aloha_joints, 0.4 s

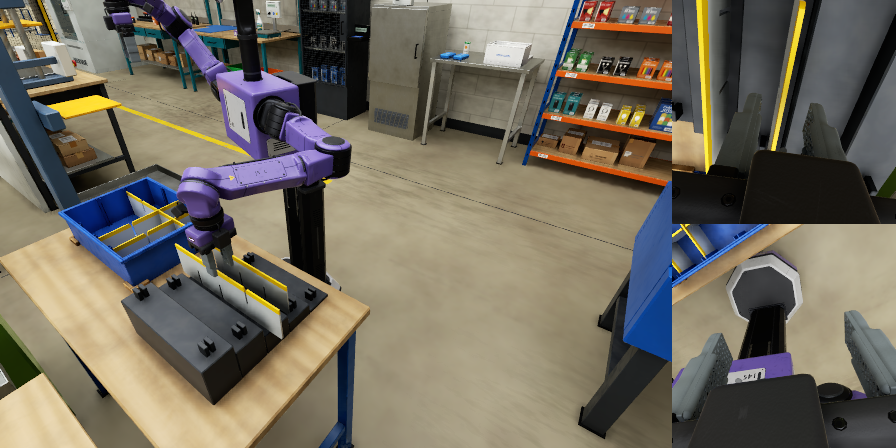R joints 160 39 64 90 20 -146 107, 378 -192 545, 0 0 -100, 0 -100 0, 94. L joints 114 94 70 96 -52 -116 149, 416 551 195, 0 0 -100, 95 31 0, 36. Torso joints 770. Base. Camera 547 1238 763, -46 -68 -57, -83 56 -1
[1.986, 1.638, 1.228, 1.681, -0.914, -2.022, 2.608, 0.39, 2.788, 0.683, 1.111, 1.577, 0.355, -2.546, 1.872, 1.00, 0.770, 0.000, 0.000, 0.000]

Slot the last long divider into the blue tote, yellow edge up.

[1.981, 1.642, 1.219, 1.677, -0.929, -1.999, 2.596, 0.39, 2.788, 0.683, 1.110, 1.577, 0.356, -2.546, 1.872, 1.00, 0.770, 0.000, 0.000, 0.000]
